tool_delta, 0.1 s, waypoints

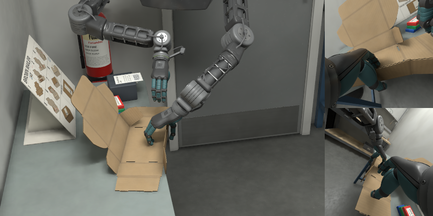R -49 991 1769, -4 97 -25, -12 -25 -96, 63, tips 15 8 125, 21 86 125, 4 85 125, -13 86 121. L -63 1063 1591, -9 99 10, 98 8 17, 59, tips 15 -8 124, 21 -85 126, 5 -80 123, -12 -86 122. Base. Camera 1897, -3 51 86, 100 5 0

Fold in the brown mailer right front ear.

R584466523515497495501t500500500i500500500m500500500 L500505512496504499507t500500501m496483505r500501500 B500500500
